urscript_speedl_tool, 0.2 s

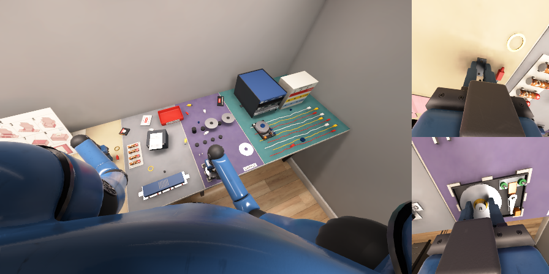R 45 798 273, 0 100 0, 93 0 36, 38. L -612 807 334, 0 100 0, 88 0 47, 19. Base. Camera 821, 0 85 53, 100 0 0

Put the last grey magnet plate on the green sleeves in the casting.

speedl(in_tool([0.000, 0.000, -0.010, 0.00, 0.00, 0.00]), a=5) # right
rq_move(129) # right
speedl(in_tool([0.000, 0.000, -0.015, 0.00, 0.00, 0.00]), a=5) # left
rq_move(226) # left
set_base([0.000, 0.000, 0.00])
